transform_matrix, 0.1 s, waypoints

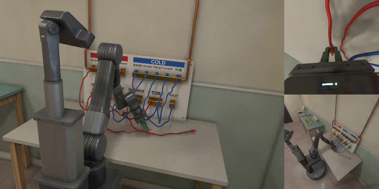R 493 -169 870, 7 -49 -87, 99 15 0, 17. Base. Camera -701 -380 1531, 92 19 -34, 23 -97 6
matrix: -0.131 0.989 0.074 0.493 0.856 0.150 -0.494 -0.169 -0.500 -0.001 -0.866 0.870; gripper: 0.017
base: 0.000 0.000 0.000

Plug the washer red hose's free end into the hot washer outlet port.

matrix: -0.136 0.988 0.075 0.449 0.856 0.155 -0.494 -0.165 -0.499 -0.003 -0.866 0.876; gripper: 0.000
